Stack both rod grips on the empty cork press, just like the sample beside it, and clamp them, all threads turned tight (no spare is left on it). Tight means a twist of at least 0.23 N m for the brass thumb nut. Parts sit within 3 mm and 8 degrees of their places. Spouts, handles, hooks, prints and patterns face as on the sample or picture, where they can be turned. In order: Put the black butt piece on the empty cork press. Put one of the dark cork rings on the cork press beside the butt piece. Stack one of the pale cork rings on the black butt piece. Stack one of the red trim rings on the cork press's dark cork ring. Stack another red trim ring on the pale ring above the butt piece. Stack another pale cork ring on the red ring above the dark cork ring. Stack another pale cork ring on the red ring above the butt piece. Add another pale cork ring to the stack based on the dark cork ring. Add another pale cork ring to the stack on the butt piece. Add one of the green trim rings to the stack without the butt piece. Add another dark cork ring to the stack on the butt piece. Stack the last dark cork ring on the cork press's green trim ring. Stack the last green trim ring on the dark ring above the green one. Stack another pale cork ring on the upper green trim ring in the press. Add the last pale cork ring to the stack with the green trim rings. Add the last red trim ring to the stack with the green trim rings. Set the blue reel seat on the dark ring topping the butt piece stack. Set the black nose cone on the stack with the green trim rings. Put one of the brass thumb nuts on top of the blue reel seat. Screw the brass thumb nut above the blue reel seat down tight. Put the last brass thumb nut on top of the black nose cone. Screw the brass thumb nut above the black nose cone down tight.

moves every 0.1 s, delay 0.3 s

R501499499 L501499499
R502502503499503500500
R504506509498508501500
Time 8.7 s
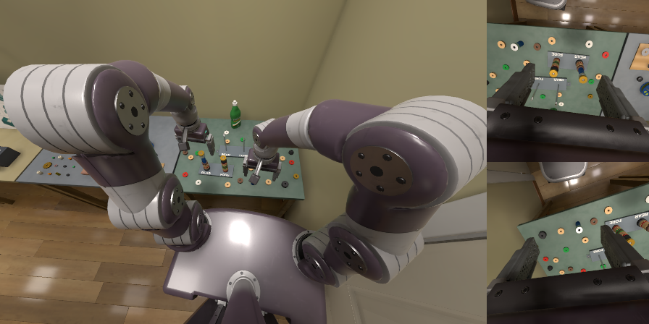C559 R515637318500600499401500517094e541533274 L457629340500600499402500517094e459530284

R508512519496514502500
R511517528494520503500 L500500500500500500462
R513521534493525503500 L504503500499498500500
R514522535493526504500 L511508500498495501500
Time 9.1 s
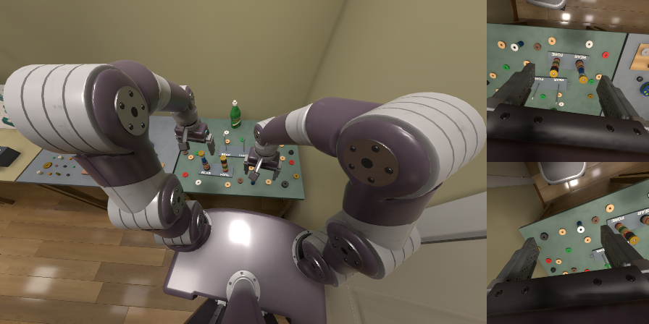C559 R517640323499600496404500528094e540535280 L457629340500600499402500517094e459530285

R514522536494527505500 L521516500495491501500
R513522536494527505500 L530524499493487500500
R513522536495527506500 L536528499492485500500
R513522537496527507500 L539530499491484499500
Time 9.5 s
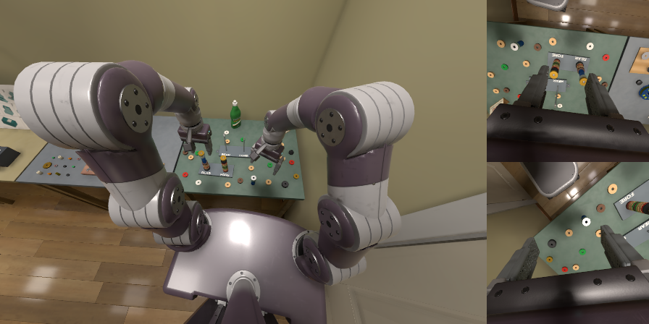C559 R522649337490599487421500561094e541543297 L462633340499600496401500510056e460531289

R513522538496527507500 L540531499491483499500
R512522538497527507500 L540531498492483498500
R512521538498527508500 L540530499492483497500
R512521538499527508500 L540530499492483496500
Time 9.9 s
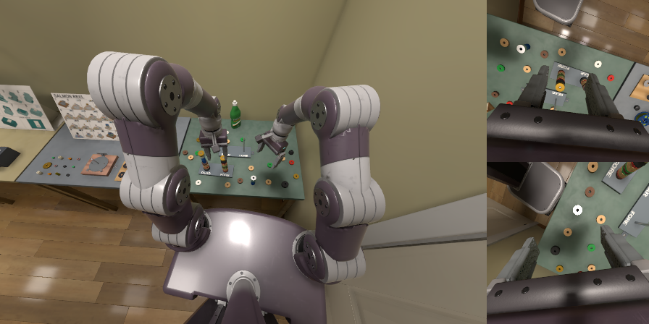C559 R526658353476596485450501586094e546555311 L477645340501599483401499487056e466537304

R512521539499527508500 L539530499492483496500
R512521540500527509500 L540530499492482496500
R513521541501527509500 L540530500492482495500
R513521540502527508500 L540530501493483494500
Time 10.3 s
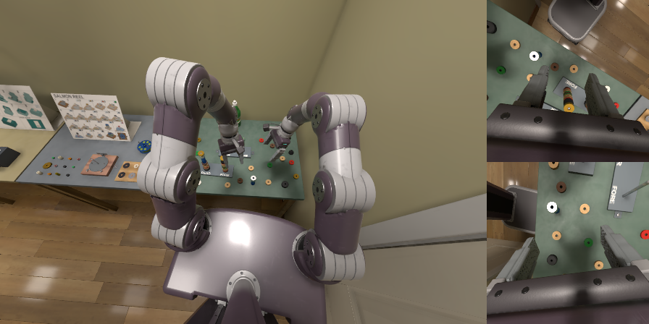C559 R531668369461592494486501599094e553567322 L493658340510596473407499464056e474547317

R513520540503527508500 L541530501493483494500
R513519540504527508500 L540529501493483493500
R511517535504523507500 L541529501494483493500
R508512525503517505500 L540529502494483493500
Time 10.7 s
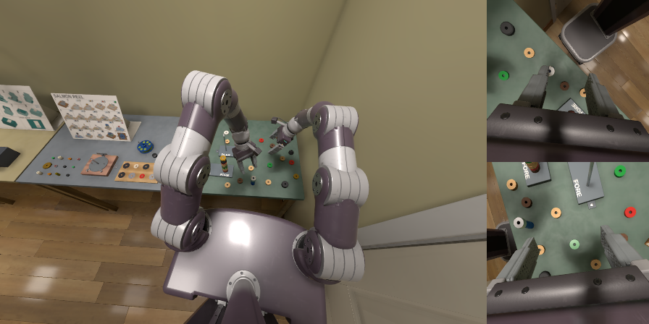C559 R536677386451587511524501597094e559580328 L510671341523591466418499442056e482559326

R505506515503511503500 L541530503495482492500
R502501506502505501500 L540529503495482491500
L540529503496483491500
L540529504496483491500
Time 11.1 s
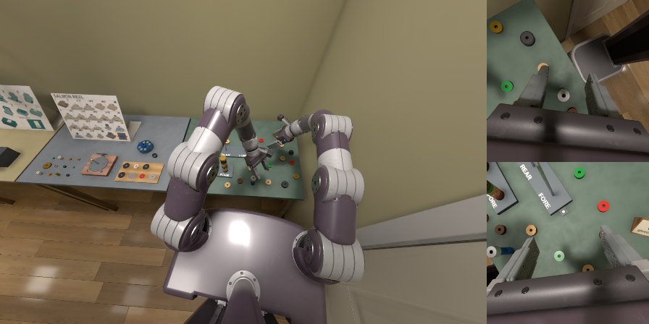C559 R539683397449582527548501588094e562589330 L527684342539585465435499424056e489573332

L540529504496482491500
L540528505497482491500
L540528504498482491500
L539527505498483491500
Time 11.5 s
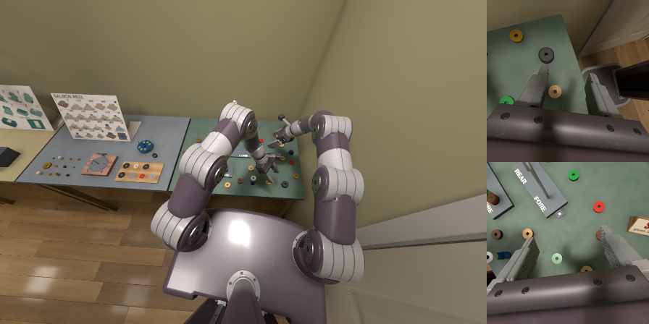C559 R540683398450582528549500587094e562589330 L544697344556578471455499411056e496589335

L532524504499485492500
L524517504500489493500
L514509502500493495500
L505503501
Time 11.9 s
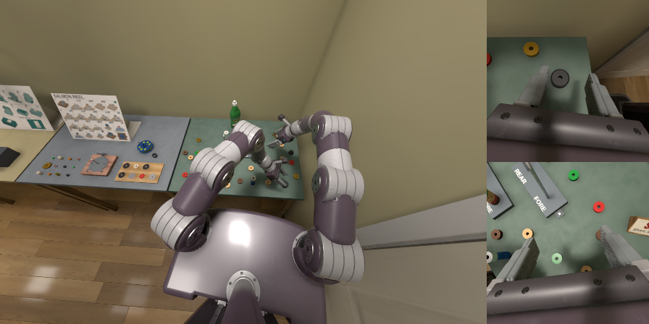C559 R540683398450582528549500587094e562589330 L559709345569570483477499403056e503604333

hold
hold
hold
hold
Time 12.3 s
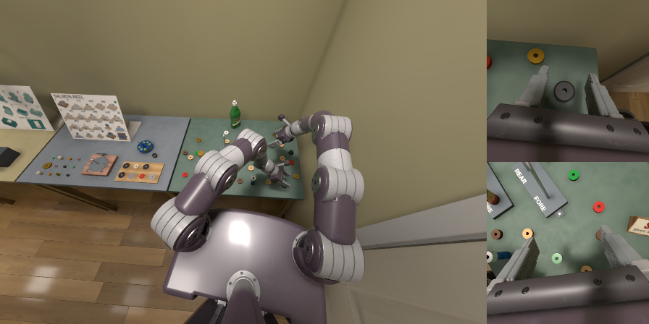C559 R540683398450582528549500587094e562589330 L563711346573567487482500402056e504609332

hold
R498498498 L499498499
hold
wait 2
L498506498
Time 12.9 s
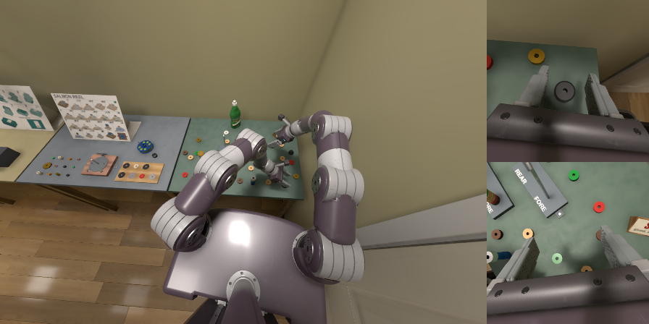C559 R539683398450582528549500587094e562588330 L563711346573567487483500402056e504608332

L497514498
L497521498
L498523499
L499519499
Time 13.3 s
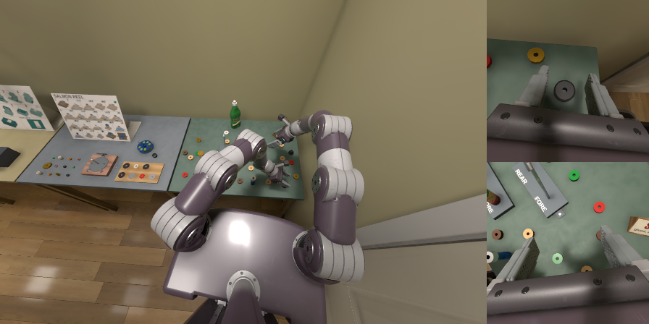C559 R539683398450582528549500587094e562589330 L563714346573567487482500402056e504611332

L499513499
R499499498 L499508499
L499504499
hold
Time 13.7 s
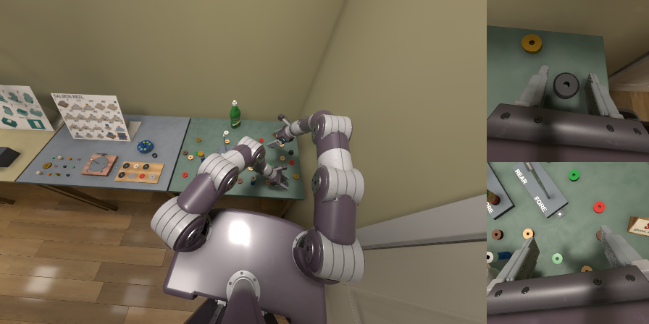C559 R539683398450582528549500587094e562589330 L562722346573567487482500402056e504619332

hold
L500499499500500500479
hold
hold
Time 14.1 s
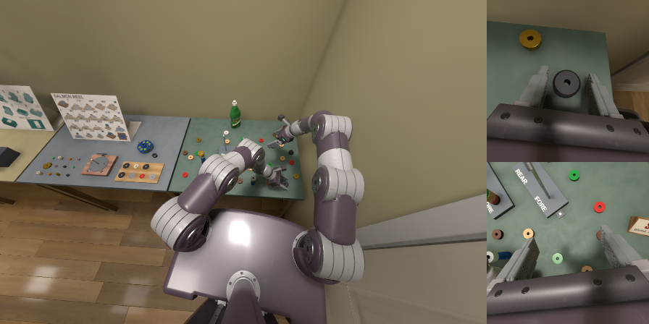C559 R539683398450582528549500587094e562588330 L562724346573567487483500402055e504621332

hold
L499497499
L498490499501499500494
L496480500
L486469502500496500500
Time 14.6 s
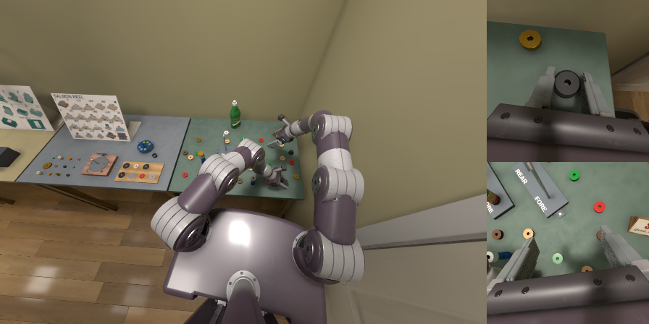C559 R539683398450582528549500587094e562588330 L563724346573567487483500402039e504621332

L475462504499493500500
L467460505499491500500
Re500502500 L463460505500491500500e479456508
L461461505500490500500
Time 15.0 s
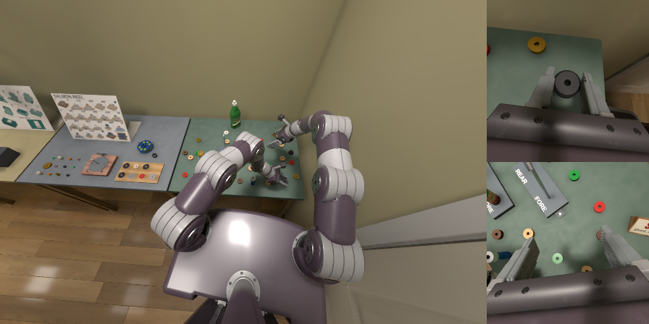C559 R539683397450582528549500587094e562588330 L557712347574567492489500401039e501607333

L461461506500490500500
L461462506499490500500
L461461506499490500500
L462462505500490500500
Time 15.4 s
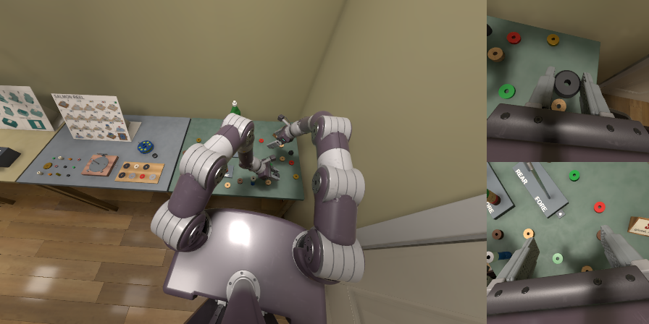C559 R539684397450582528549500587094e562589330 L542697349574567503503501400039e491590335

L464463505500490500500
L472471504500492500500
L480480503500495500500
L490489501
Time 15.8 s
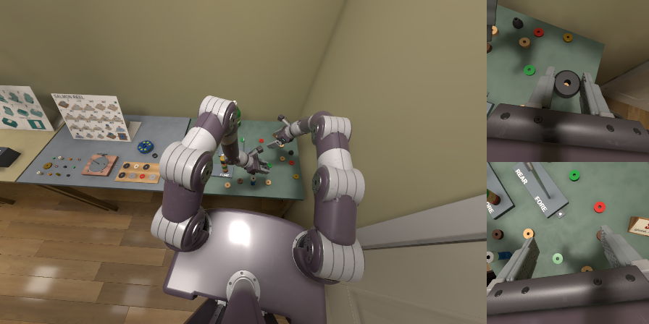C559 R539683398450582528549500587094e562589330 L526681352573567514518501402039e479574332

hold
L500499499
hold
hold
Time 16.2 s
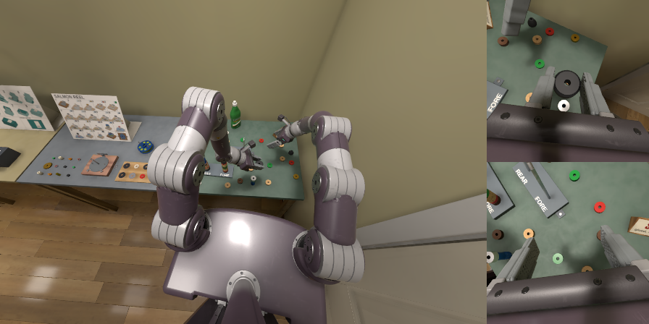C559 R539683398450582528549500587094e562589330 L521675353572567517522501403039e475568330

B504506500
B512516500
B520527499
L495501504 B528536499
B533544500
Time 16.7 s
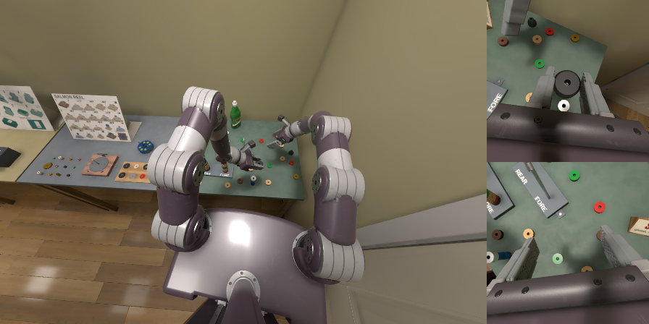C559 R539683398450582528549500587094e560589332 L520675353572567517522501403039e472568333

B537549500
B538551499
B537549499
B535546500
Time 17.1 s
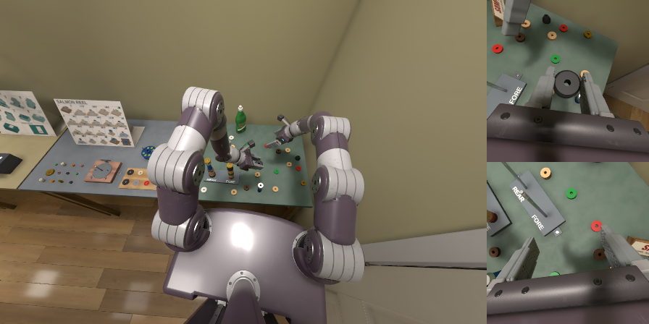C559 R539684398450582528549500587094e559590333 L520676353572567517522500403039e472569333

B530540500
B524532500
B516522500
B508510500
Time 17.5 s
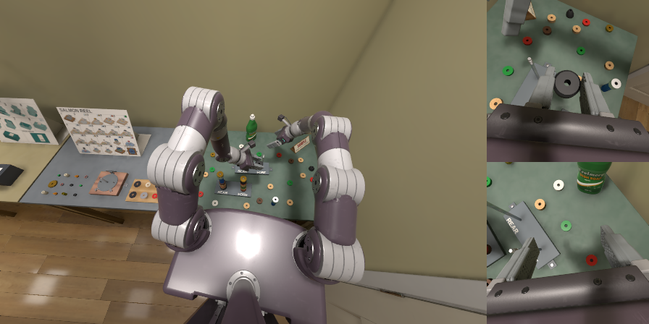C559 R540683397450582528549500587094e561589331 L521676353572567517522500403039e474568331

hold
hold
hold
hold
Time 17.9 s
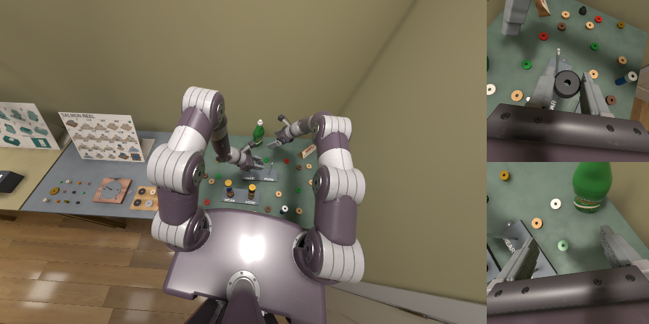C559 R540684396450582528549500587094e564589328 L522676352573567517522500403039e477568328

hold
hold
hold
hold
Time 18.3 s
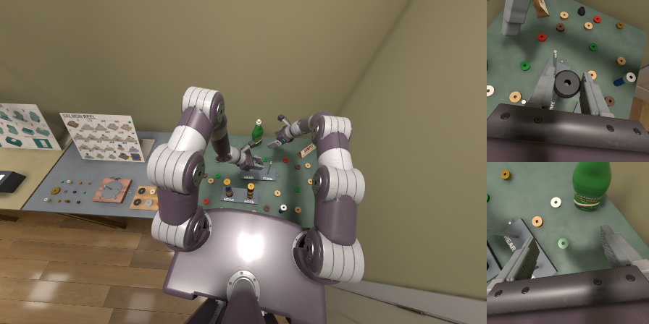C559 R539683398450582528549500587094e562589330 L521676353572567517522501403039e474569331

hold
hold
R507505496500501500460 L490499504500498500500
R517511492500502500460 L478498509499496501500
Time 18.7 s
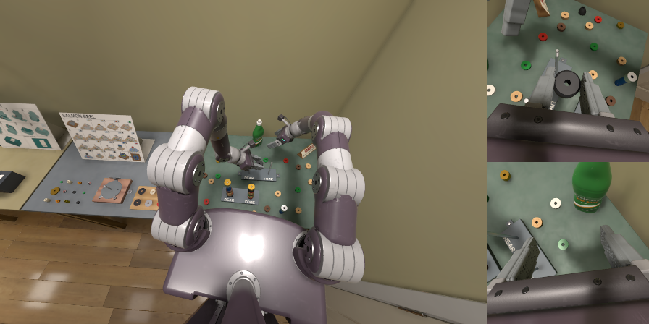C559 R539683398450582528549500587094e562589330 L521675353572567517522501403039e475568330

R529519486500503500471 L465498515499494502500
R538525482500504500500 L458499519499492502500
R543529481500505500500 L462501517500493502500
R544530480500505500500 L472503513500495502500
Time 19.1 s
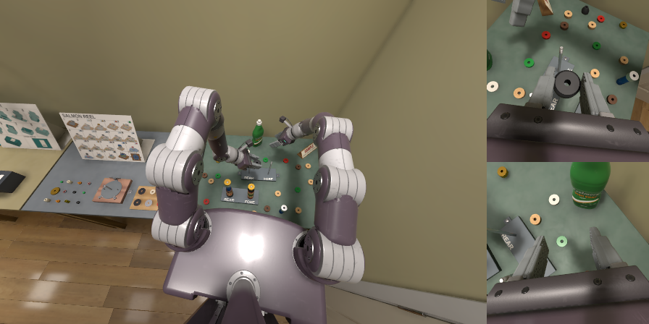C559 R544687396450582529551500586050e566591329 L515675355571568519526500403039e469568331

R544529480500505499500 L485502507500497502500
R544530480500506499500
R543529481500506500500
R541528481500505500500
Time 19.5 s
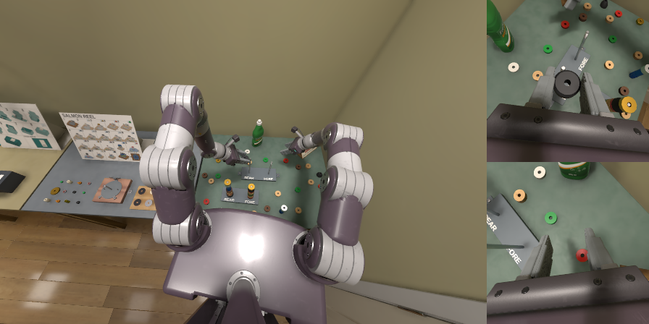C559 R562699388452582532556500583050e578599327 L501676362568569525534500406039e461568332

R533521485500504499500
R523514489500503499500
R512507494
hold
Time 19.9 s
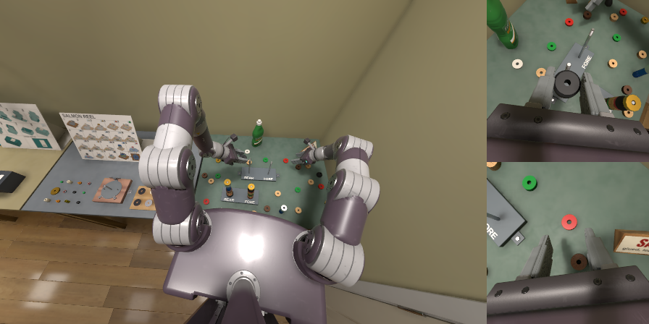C559 R580711381454582536562500578050e588609323 L500676362567570525535500406039e460568332

hold
hold
hold
R499499499 L508499502
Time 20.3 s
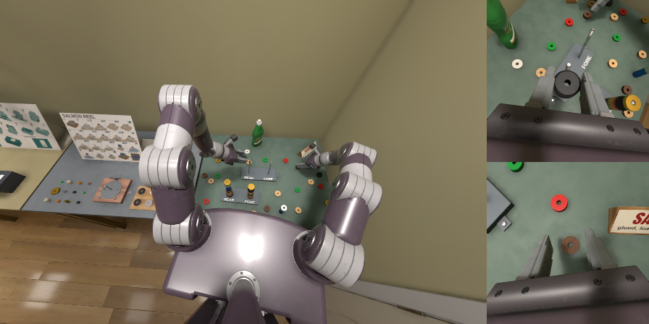C559 R584714379456582537564500577050e590611322 L501676362567570525535500406039e460568332

L517499504
L521500506
L520500506
L514501503
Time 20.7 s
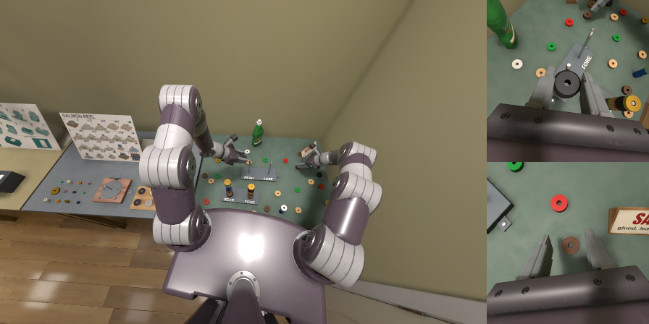C559 R584714379456582537564500577050e591611322 L503676363567570525535500406039e463568332

L507502501
L501503500
L499504500
L499506499
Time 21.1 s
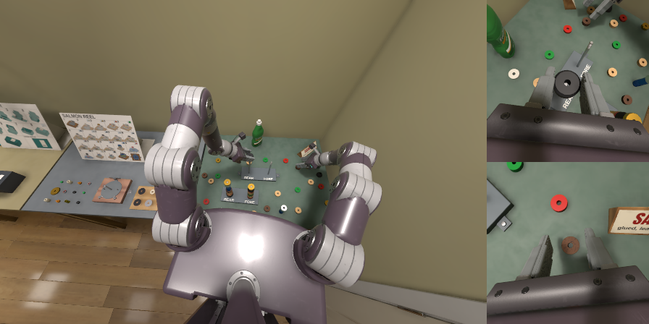C559 R584714379456582537564500577050e590611322 L510677365567570525535500406039e468569333

L499506499
L499504499
hold
hold
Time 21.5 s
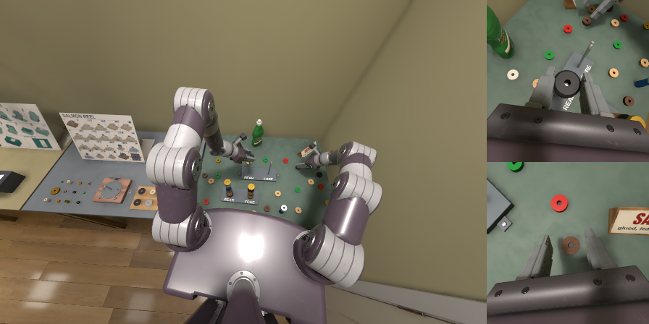C559 R584714379456582537564500577050e590611322 L510679366567570525535500406039e468572334

hold
L500503499
L501510499
L500519499
L500528499
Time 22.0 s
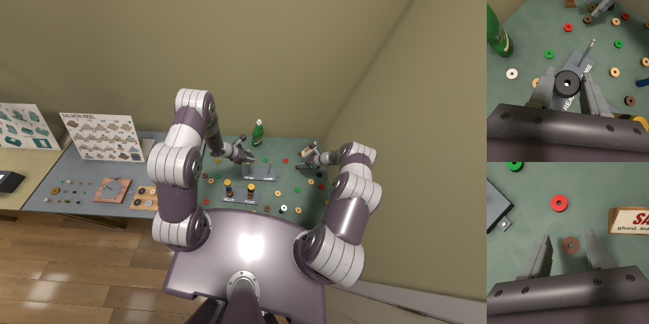C559 R584714379456582537564500577050e590611322 L510680366567570525535500406039e468573335

L500536499501500498500
L499542499502500496500
L498544499
R499501499 L498545499
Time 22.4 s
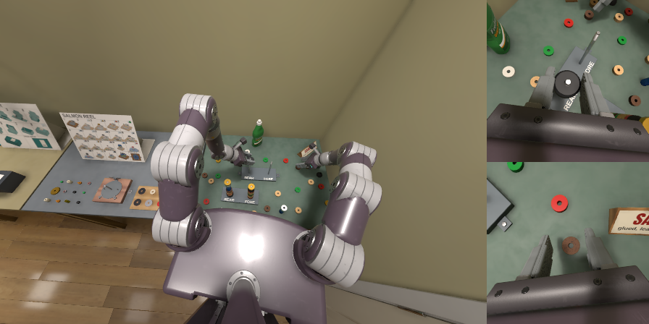C559 R584714379456582537564500577050e590611322 L510690366567570525534500406039e469583339

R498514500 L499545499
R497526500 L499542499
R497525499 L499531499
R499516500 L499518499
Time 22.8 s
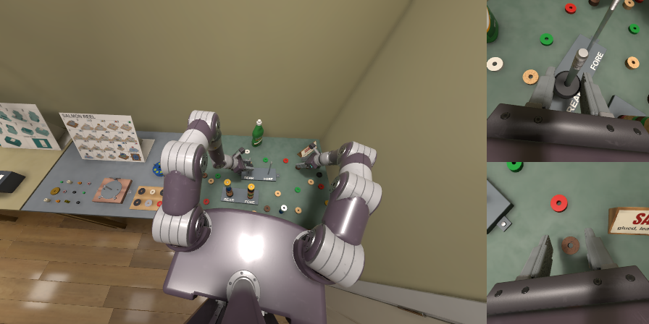C559 R584715379456582537564500577050e590613322 L510709365570567525534500406039e468603343

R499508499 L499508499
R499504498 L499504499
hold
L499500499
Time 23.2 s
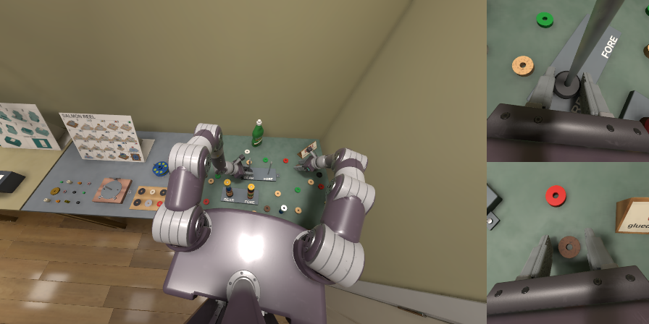C559 R583724380455582536564500577050e589622321 L510720365570567526534500406039e468613343

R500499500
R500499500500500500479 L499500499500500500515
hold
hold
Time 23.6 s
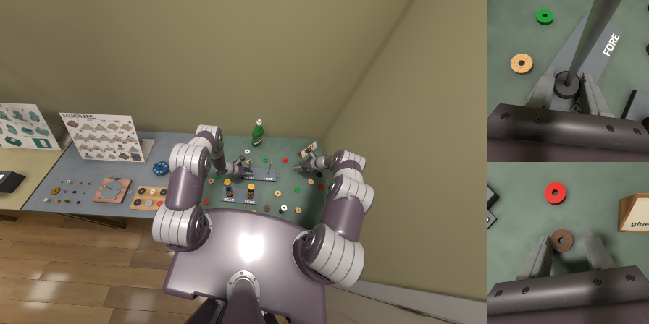C559 R583725380456582537564500577050e589622322 L510721365570567526535500406039e468613343

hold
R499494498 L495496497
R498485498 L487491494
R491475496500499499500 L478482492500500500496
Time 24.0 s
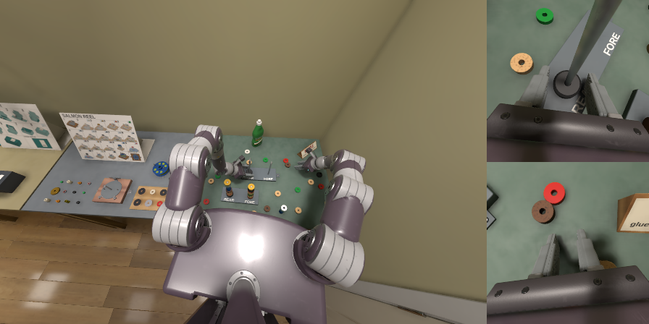C559 R584725380456582536564500577029e590622321 L510721365570567526534500406054e468613343

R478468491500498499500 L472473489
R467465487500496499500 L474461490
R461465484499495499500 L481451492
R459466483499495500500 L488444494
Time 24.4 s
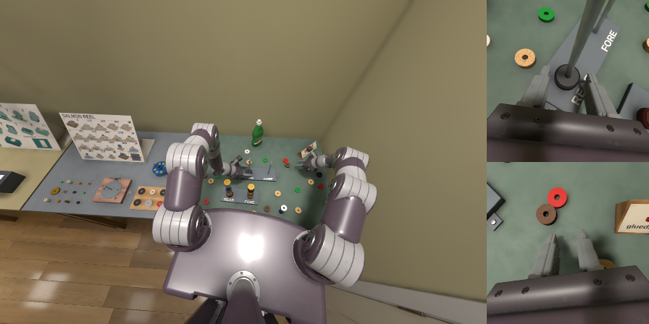C559 R580717378456582536563499578029e588611322 L502714362569567526535500406050e460606342

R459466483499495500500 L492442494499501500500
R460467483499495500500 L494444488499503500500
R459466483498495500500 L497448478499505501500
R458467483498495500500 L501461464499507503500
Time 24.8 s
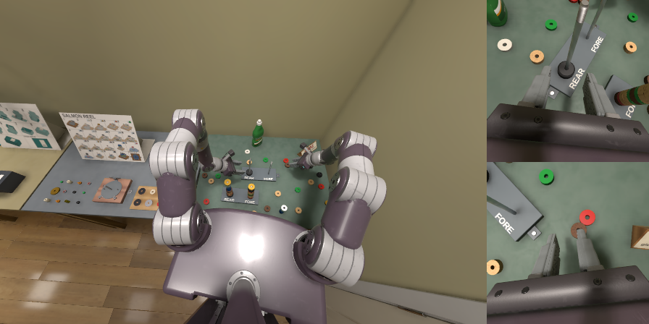C559 R566704373455583534559499581029e579593323 L497695360569567526535500406050e456584338

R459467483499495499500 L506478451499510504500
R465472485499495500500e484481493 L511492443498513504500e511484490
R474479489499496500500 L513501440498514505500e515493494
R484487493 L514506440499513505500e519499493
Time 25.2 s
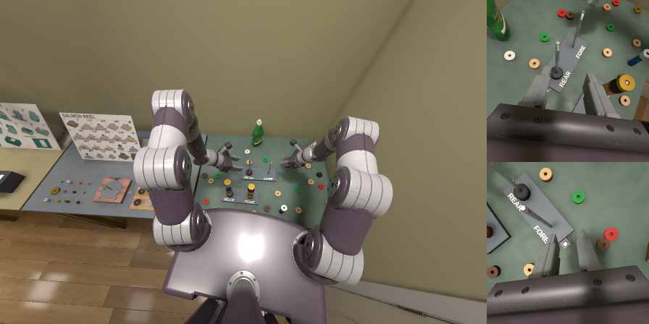C559 R550691366455584529553500585029e568577319 L496677349569570521528501404050e456566328

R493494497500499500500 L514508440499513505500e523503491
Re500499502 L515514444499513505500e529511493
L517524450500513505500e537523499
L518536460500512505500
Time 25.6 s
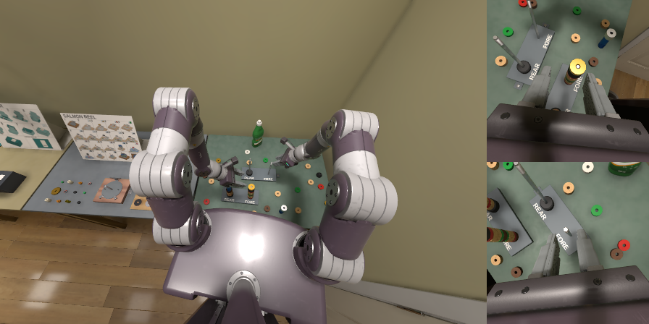C559 R541684362454585527550500587029e563572317 L501678325566575507510500401050e464566325

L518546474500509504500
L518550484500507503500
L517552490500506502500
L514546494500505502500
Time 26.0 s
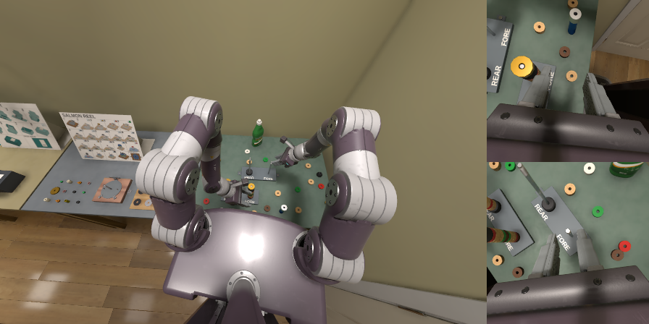C559 R540682362454585527550500587029e563571317 L509692306560580495491500400050e480579326

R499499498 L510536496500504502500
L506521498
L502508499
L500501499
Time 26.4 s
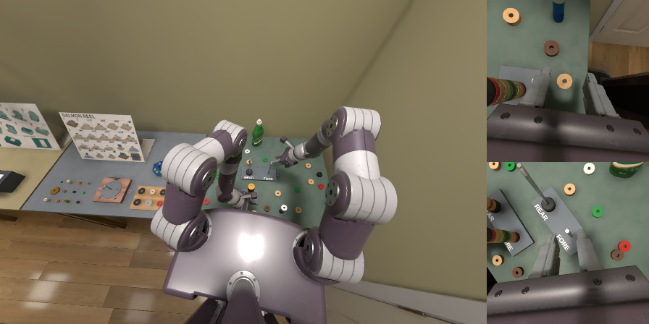C559 R540682362454585527550500587029e562571317 L515710303557582490484499401050e492597325

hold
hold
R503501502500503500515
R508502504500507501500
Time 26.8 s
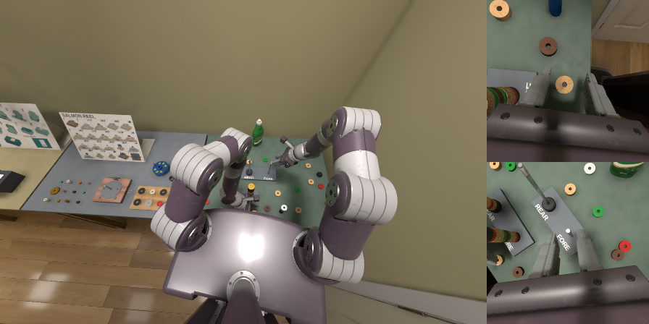C559 R540682362454585527549500587029e563571317 L516713303556582490483499401050e493599325

R513505507501512501500
R517508510501516501500
R519511513501518500500
R521514515501519500500
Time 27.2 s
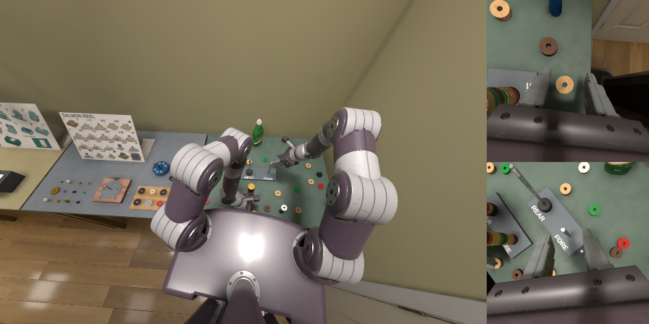C559 R543684364456584531557500582044e564572317 L516713303556582490483499401050e493599325

R522518516501519501500
R523522517501519501500
R524528518501519500500
R525534520501519500500
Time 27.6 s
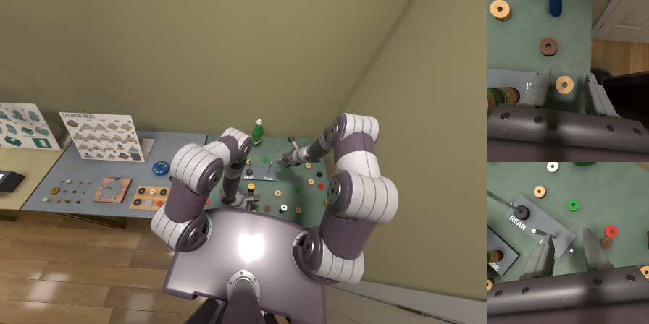C559 R552690371464583542577501564044e567578318 L516713303556582490483500401050e493599325

R526538521502519500500
R525537520502518499500
R520529515502514499500
R513520510501510500500
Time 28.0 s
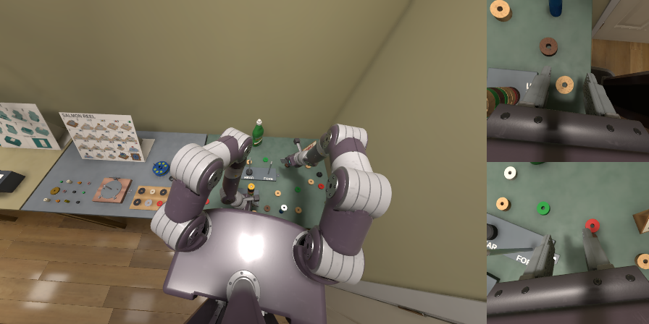C559 R562704379476582551591501541044e569593321 L516713303556582490483500401050e493599325

R507510505501506500500
hold
hold
hold
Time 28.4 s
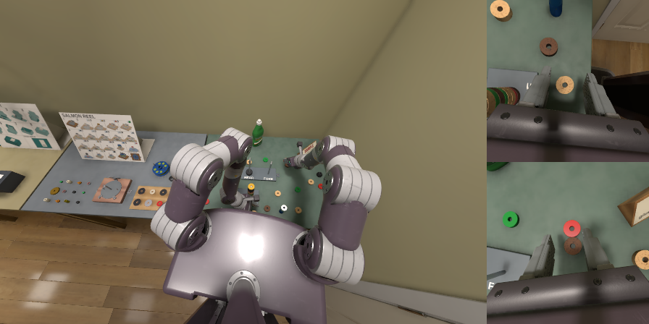C559 R568714384484582555596501527044e570604322 L516713303556582490483499401050e493599325

hold
hold
R500514500
R500527500
R499527499
